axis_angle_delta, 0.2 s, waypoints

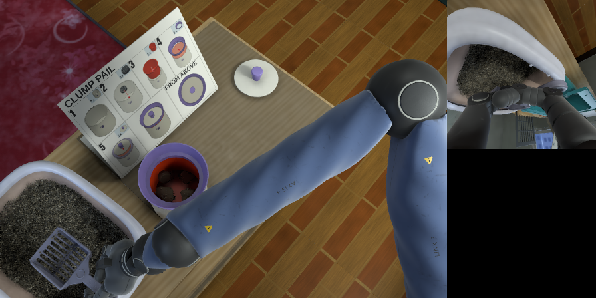R 713 116 180, 33 50 -80, -76 65 9, 0, tips 0 -2 164, 15 -25 119, -15 32 179. Base. Camera 444 -28 1173, 30 -26 -92, -65 -76 0

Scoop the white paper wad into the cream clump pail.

position: 0.0 0.0 0.0; rotation: 0.83 -0.55 -0.03 0.1; thumb: 0.0 0.4 -0.2; index: 0.0 0.0 0.0; middle: 0.0 -1.5 -0.4
base: 0.0 0.0 0.0
